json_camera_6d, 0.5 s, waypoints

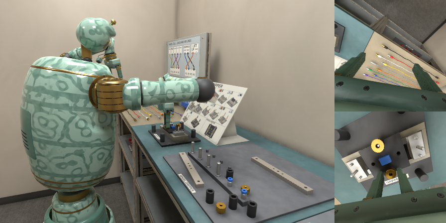R -1 64 1069, 0 97 23, 20 23 -95, 31. L -305 -190 1260, 16 92 36, -65 -18 74, 110. Base. Camera 388, 0 -97 -24
{"right": {"position": [-0.001, 0.064, 1.069], "rotation": [0.980, -0.046, 0.195, 0.201, 0.228, -0.953], "gripper": 0.031}, "left": {"position": [-0.305, -0.190, 1.260], "rotation": [-0.741, 0.350, -0.573, -0.654, -0.178, 0.736], "gripper": 0.110}, "base": [0.000, 0.000, 0.000]}

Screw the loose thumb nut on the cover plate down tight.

{"right": {"position": [-0.001, 0.064, 1.068], "rotation": [0.319, -0.217, 0.923, 0.948, 0.078, -0.309], "gripper": 0.031}, "left": {"position": [-0.305, -0.190, 1.260], "rotation": [-0.741, 0.350, -0.573, -0.653, -0.178, 0.736], "gripper": 0.110}, "base": [0.000, 0.000, 0.000]}
